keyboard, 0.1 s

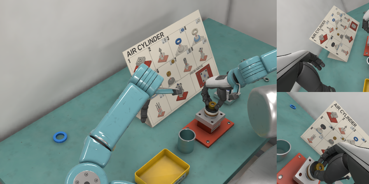R 260 880 947, 1 100 0, -70 0 71, 19, tips 17 30 124, 24 64 125, 6 65 125. L 6 774 806, 0 100 0, 27 0 -96, 63, tips 15 -8 125, 21 -86 126, 4 -86 126. Base. Camera 1005, 0 66 75, 100 0 0

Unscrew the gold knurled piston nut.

R> a1 f1 q9 x15
